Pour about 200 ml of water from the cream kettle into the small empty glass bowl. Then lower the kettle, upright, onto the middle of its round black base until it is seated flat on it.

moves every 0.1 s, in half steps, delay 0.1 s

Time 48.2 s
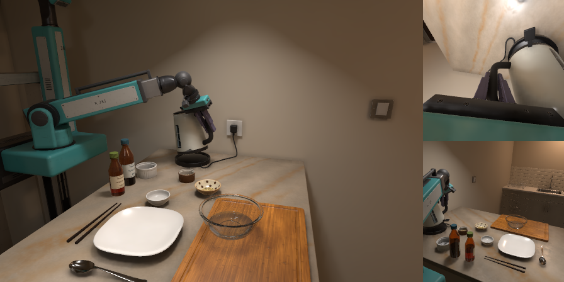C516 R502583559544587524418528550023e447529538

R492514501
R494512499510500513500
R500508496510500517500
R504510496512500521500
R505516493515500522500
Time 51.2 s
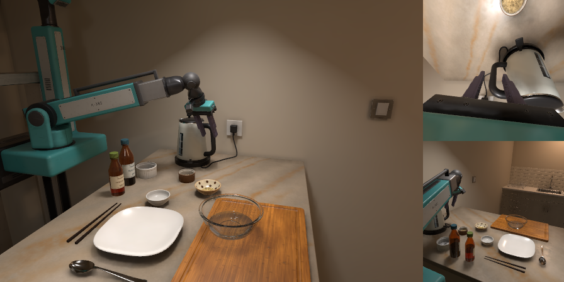C516 R498580545527590534414507551052e454521520

R505434455
R508454469
R506474481
R501488494
hold
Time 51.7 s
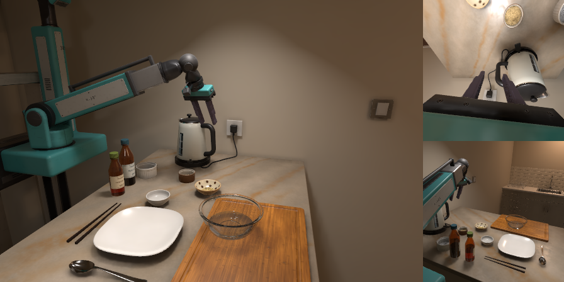C516 R498567536527590534414506551052e456512514

R500500500
hold
hold
hold
R504502498
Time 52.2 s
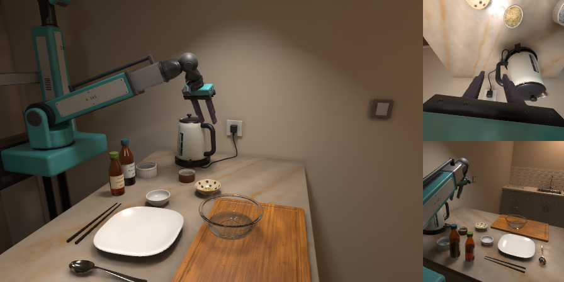C516 R498567536527590534414506551052e456512514

R504504498
hold
hold
hold
hold
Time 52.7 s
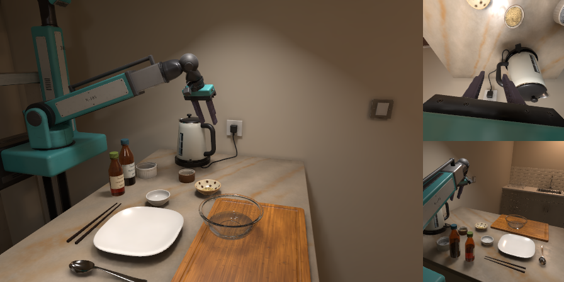C516 R499567536527590534414506551052e456512513

hold
hold
hold
hold
hold
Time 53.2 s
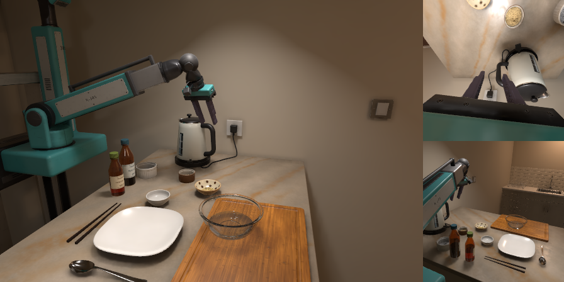C516 R499567536527590534414506551052e456512514

hold
hold
hold
hold
hold
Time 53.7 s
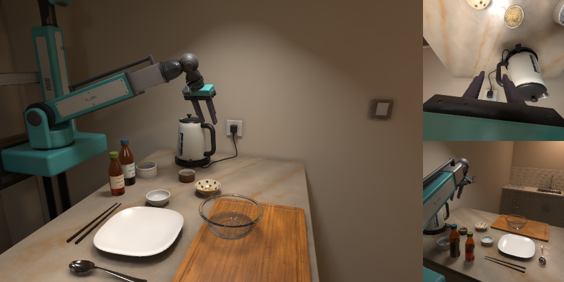C516 R499567536527590534414506551052e456512514

hold
hold
hold
hold
hold
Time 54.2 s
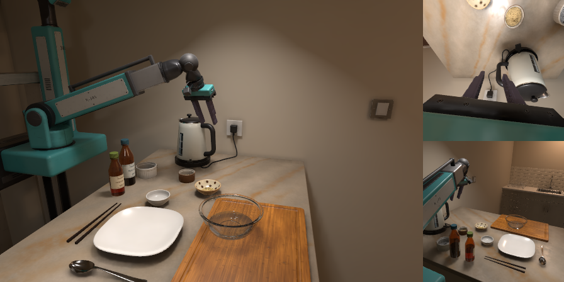C516 R499567536527590534414506551052e456512514

done
